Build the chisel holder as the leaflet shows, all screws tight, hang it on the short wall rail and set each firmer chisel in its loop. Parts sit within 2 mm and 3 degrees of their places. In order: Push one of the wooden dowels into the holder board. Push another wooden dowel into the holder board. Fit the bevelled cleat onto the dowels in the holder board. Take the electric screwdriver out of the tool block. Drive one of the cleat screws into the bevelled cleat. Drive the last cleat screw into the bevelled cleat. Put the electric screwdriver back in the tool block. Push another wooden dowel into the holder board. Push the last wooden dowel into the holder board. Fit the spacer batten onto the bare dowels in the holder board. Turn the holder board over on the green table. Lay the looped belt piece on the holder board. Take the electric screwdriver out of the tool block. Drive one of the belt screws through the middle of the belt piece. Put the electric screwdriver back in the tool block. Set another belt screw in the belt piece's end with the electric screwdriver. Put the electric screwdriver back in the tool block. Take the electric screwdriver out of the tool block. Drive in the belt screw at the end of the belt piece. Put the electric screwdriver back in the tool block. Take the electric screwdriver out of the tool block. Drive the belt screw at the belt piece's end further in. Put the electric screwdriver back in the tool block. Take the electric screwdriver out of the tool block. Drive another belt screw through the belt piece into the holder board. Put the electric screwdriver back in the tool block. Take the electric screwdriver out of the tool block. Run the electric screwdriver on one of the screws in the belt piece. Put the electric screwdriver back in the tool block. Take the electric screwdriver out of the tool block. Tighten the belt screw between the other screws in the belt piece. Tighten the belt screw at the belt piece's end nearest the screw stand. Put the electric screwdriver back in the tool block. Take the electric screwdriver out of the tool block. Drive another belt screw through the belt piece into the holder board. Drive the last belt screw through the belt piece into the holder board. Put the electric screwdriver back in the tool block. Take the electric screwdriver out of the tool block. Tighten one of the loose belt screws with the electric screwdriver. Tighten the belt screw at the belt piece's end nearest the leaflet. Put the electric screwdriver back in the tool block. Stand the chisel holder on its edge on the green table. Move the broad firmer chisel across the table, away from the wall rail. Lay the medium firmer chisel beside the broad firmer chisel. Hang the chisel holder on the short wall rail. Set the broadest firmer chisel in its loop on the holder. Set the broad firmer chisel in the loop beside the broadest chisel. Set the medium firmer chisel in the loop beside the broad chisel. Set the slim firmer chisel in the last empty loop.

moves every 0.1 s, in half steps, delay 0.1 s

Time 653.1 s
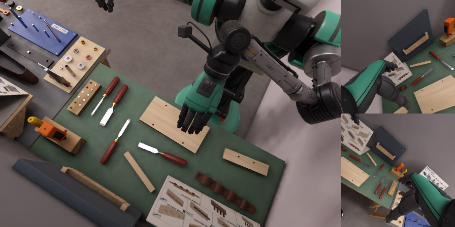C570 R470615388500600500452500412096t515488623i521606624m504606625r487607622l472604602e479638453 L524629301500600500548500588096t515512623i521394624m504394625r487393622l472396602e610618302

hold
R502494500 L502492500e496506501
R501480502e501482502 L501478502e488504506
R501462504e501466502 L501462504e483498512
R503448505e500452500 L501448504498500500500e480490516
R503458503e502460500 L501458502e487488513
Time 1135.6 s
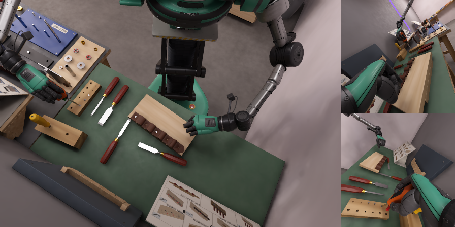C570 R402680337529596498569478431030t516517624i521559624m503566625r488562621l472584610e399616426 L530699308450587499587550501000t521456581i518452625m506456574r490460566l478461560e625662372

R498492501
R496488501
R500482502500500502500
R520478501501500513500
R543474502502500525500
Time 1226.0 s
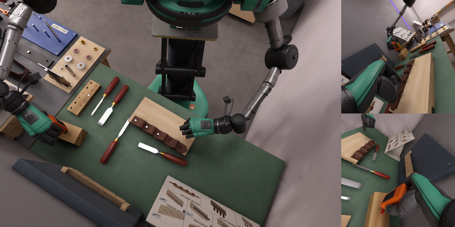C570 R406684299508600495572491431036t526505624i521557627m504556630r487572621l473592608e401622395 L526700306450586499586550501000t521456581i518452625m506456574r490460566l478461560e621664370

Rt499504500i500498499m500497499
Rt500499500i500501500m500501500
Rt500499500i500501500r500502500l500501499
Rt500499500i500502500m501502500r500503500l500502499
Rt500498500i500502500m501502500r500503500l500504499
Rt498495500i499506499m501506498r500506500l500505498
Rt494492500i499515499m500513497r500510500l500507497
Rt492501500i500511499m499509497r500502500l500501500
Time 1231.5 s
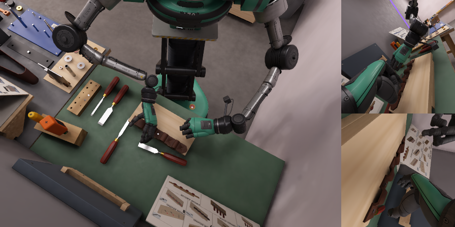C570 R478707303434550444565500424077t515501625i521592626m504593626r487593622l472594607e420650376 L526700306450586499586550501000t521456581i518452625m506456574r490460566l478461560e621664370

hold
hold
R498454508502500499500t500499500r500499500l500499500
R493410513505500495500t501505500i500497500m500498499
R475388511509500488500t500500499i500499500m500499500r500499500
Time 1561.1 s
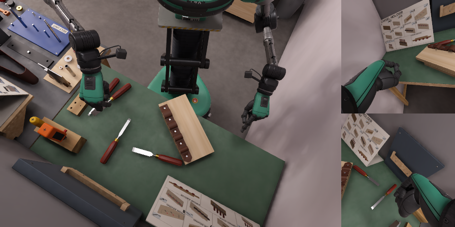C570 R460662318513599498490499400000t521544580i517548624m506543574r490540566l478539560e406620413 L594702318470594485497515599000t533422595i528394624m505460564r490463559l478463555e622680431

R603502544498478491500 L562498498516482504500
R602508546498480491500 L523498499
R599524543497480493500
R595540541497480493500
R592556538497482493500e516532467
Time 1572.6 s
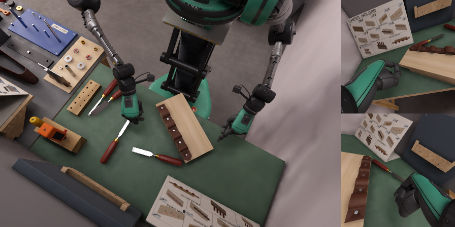C570 R482706319527596488489491401000t521544580i517548624m506543574r490540566l478539560e426648420 L571709308467594504530506595000t533422595i528394624m505460564r490463559l478463555e633673404

R520500529508538494500 L457502428501538506500e493500390
R521504532508538494500 L457508430501538506500e477500394
R521504534508538494500 L457508430501538506500
R521504536508538494500 L457506430501538504500
R521504534506538493500 L456510432501536504500
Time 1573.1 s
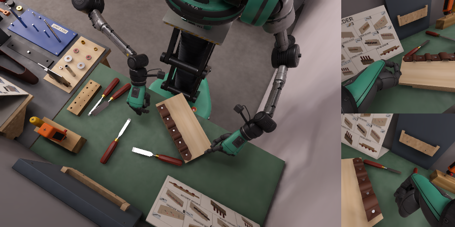C570 R487705327528595485456499410000t521544580i517548624m506543574r490540566l478539560e429654422 L560708290466592518560506580000t533422595i528394624m505460564r490463559l478463555e630672374

R521504534506538491500 L464524444501528504500
R521504534508538492500 L474538461499520504500
R521502534508538494500 L486530482
R523502534508538494500e526526485 L495510495498504501500
R523502534508538494500
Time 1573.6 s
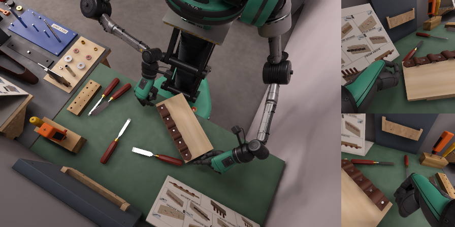C570 R493706336529594480428508431000t521544580i517548624m506543574r490540566l478539560e435661422 L552714278469591526576508564000t533422595i528394624m505460564r490463559l478463555e618671357

R523504534508538494500
R523504534508538494500
R519508531508536494500
R516522526508530494500
R512536521505524495500
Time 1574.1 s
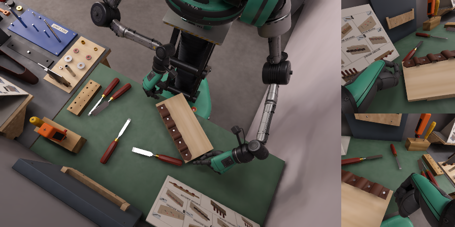C570 R498707344528593476410516460000t521544580i517548624m506543574r490540566l478539560e443669420 L552714278468591526577508564000t533422595i528394624m505460564r490463559l478463555e618672357

R507528512502514499500
hold
R500500500
hold
hold
hold
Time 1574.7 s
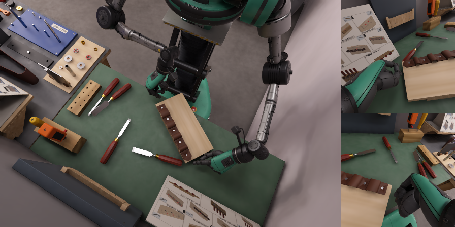C570 R500712347527593475406519471000t521544580i517548624m506543574r490540566l478539560e446672421 L552714278468591526576508564000t533422595i528394624m505460564r490463559l478463555e618672357

R500520498e499498498 L501520504
R501536494 L501538506
R501534496 L499536506
R502520499 L500520502
R500512498 L500512502
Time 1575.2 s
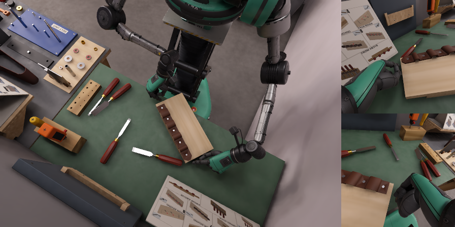C570 R500718346527593475406519471000t521544580i517548624m506543574r490540566l478539560e447672421 L552720279468591526576508564000t533422595i528394624m505460564r490463559l478463555e617673358

R502508499 L500510502
R502506499 L500506502
hold
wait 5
R500498502
hold
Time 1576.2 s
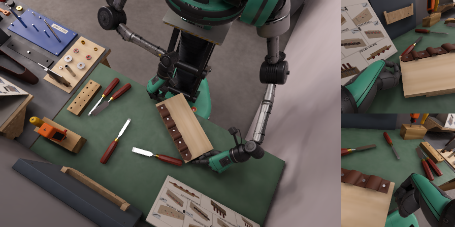C570 R500719346527593475406519470000t521544580i517548624m506543574r490540566l478539560e447673421 L552722279468591526576508564000t533422595i528394624m505460564r490463559l478463555e616673358

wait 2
R504500493 L496500507
R507498487 L493500513
R507498485 L493498515
R507498489 L495498511
R504500491500500498500 L496502509502500499500i501497498
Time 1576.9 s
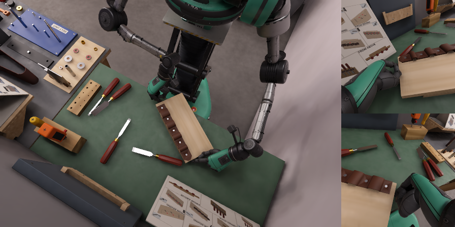C570 R501719344527593475406519471000t521544580i517548624m506543574r490540566l478539560e449673420 L551722281468591525576509564000t533422595i528393624m505460564r490463559l478463555e617674360

Li502497498
L495508503502502499500i502498498
Li503498498
Li503498498
Li503498498
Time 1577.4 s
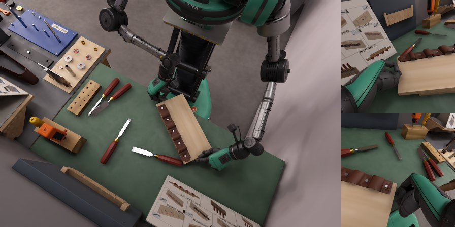C570 R502719344527593476406520471000t521544580i517548624m506543574r490540566l478539560e449673419 L551721282467591525575510565000t533422595i526392623m505460564r490463559l478463555e618674361

Li502498498
L495508505i503498498
R501500494 Li503498498
R504500493 L494508509i503498498
R504500491 L491508510i503498498
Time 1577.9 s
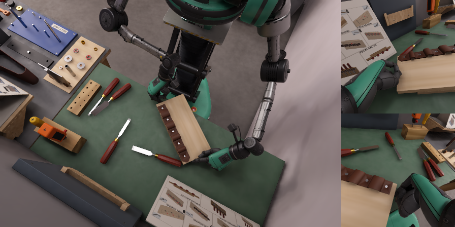C570 R502719344527593476406520471000t521544580i517548624m506543574r490540566l478539560e449673419 L551721282467591525575510565000t533422595i526392623m505460564r490463559l478463555e618674361

R504500491 Li503499498
Li504499499
Li504499499
Li505500499
Li505500499
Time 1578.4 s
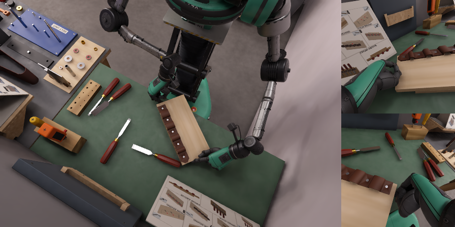C570 R502719344527593476406519471000t521544580i517548624m506543574r490540566l478539560e449674419 L551721282466591524575510566000t533422595i524390623m505460564r490463559l478463555e618674361

Li505500499
Li504500499
Li504500499
Li505500499
Li505500499
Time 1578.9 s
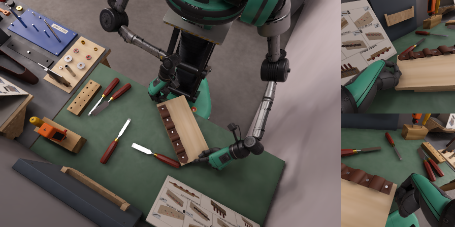C570 R502719343527593476406519471000t521544580i517548624m506543574r490540566l478539560e449674419 L551721282466591524575510566000t533422595i524390623m505460564r490463559l478463555e618674361

Li505500499
Li505500499
Li505500499
Li505500499
Li505500499
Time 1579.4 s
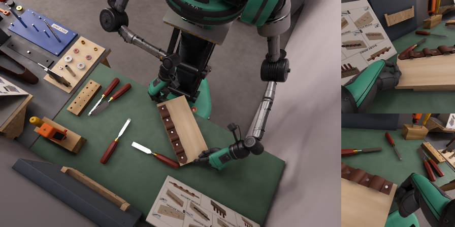C570 R502719343527593476406519471000t521544580i517548624m506543574r490540566l478539560e449674419 L551721282466591524575510566000t533422595i524390622m505460564r490463559l478463555e618674361

Li505500499
Li505500499
Li505501499
R498502500 L498510501i505501499
R494502507 L502510492i505501499
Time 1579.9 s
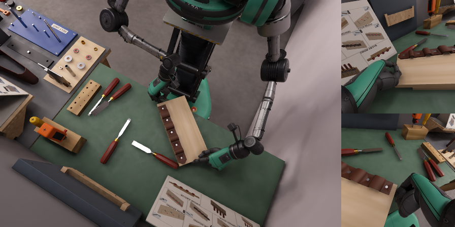C570 R502719343527593476406519471000t521544580i517548624m506543574r490540566l478539560e449674419 L551720282466591524574510566000t533422595i524389622m505460564r490463559l478463555e618674361

R493502515500500500500 L504508484i504500499
R490500518 L506500483i502499498
R492500517 L508468483
R495500511 L509434488
L505442495
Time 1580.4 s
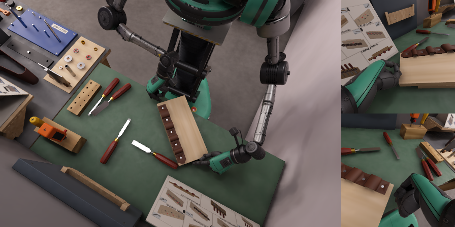C570 R500719346527593475406520471000t521544580i517548624m506543574r490540566l478539560e447673422 L552719278468591526576508564000t533422595i528393624m505460564r490463559l478463555e617673357

L502472499
L500496500
hold
hold
hold
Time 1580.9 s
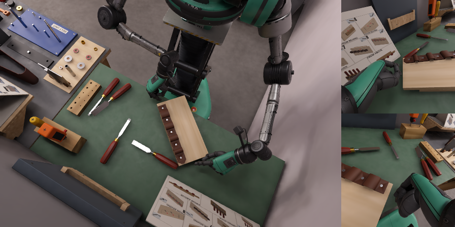C570 R500719347527593476406520471000t521544580i517548624m506543574r490540566l478539560e447673423 L553712277468591526576508564000t533422595i528393624m505460564r490463559l478463555e619671356

Lt500499500
Lt508496499i500489494m500502512r500501503
Lt517489495i500476485m500487545r499500528l500502512
Lt520483488i499470479m499436560r496465559l495489539
Lt514479481i499473477m499390524r493407544l485446546
Lt507484482i499484485m499404490r494401511l479419519
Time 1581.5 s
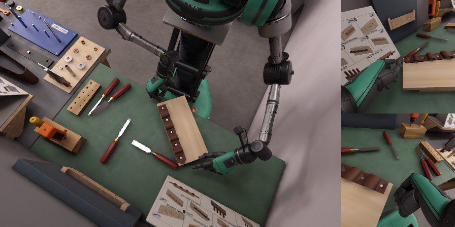C570 R500719347527593476406520471000t521544580i517548624m506543574r490540566l478539560e447673422 L553712278468591526576508564000t553409588i527369610m505422625r488447610l477460584e619671356

Lt502492490l486434494
Lt500496494i499500500m500488489r499480487l495470485
Lt501506504i495515512m500514510r500501500l500492494
Lt497520512i491545525m499563521r501533515l502512507
Lt487535515i492573521m501597493r505580503l509551512
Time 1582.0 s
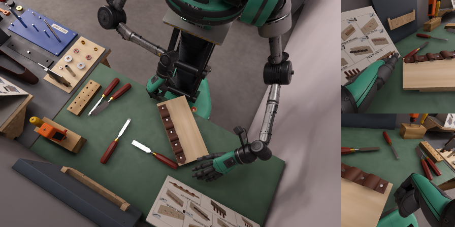C570 R500719347527593476406520471000t521544580i517548624m506543574r490540566l478539560e447673422 L553712277468591526576508564018t557399576i523372612m504360613r483366607l459382591e619671356

Lt475543505i497570507m502583457r506586467l517575486
Lt471539495i500542497m502540453r505555446l515558461
Lt479526494i501515497m501509475l512524463
Lt490511497i500503499m501501492l504503483
Lt497503499i500503499l501501494
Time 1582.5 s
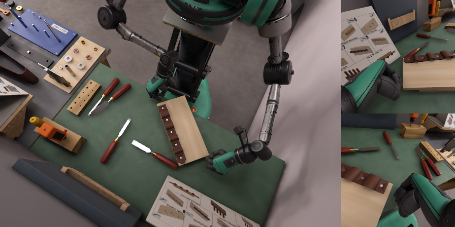C570 R500719347527593476406520471000t521544580i517548624m506543574r490540566l478539560e447673423 L553712278468591526576508564000t524453582i517449626m506456577r490460568l478462565e619671356

L496488499498498500500t498502499i500503499l500500496
L487458495494494501500l500499497
L472444489489488504500
L457460484482482506500
L447484482478476507500
